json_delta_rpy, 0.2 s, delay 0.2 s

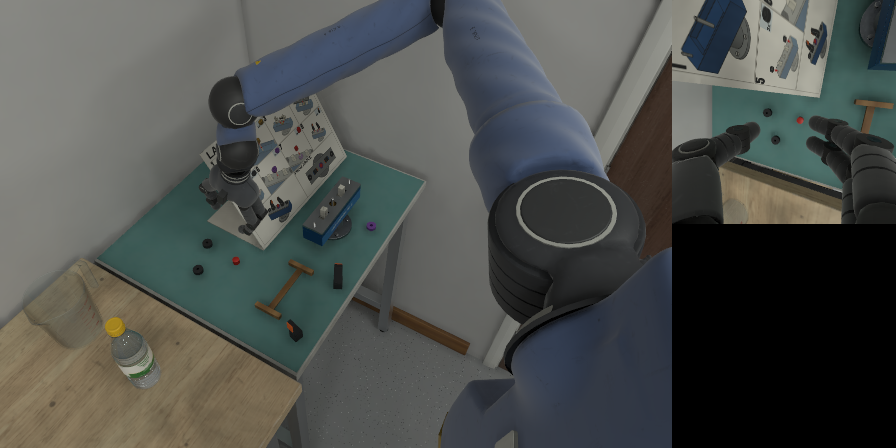R 511 -744 176, 20 -25 -95, -82 48 -30, 62, tips 0 -43 177, 15 42 178, -15 42 178. Base. Camera 314 60 1071, -4 -65 -76, -100 5 0

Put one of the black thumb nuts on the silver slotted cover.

{"arm": {"position": {"x": 32.8, "y": 13.3, "z": -33.7}, "rotation": {"roll": 2.5, "pitch": 1.8, "yaw": 0.4}}}
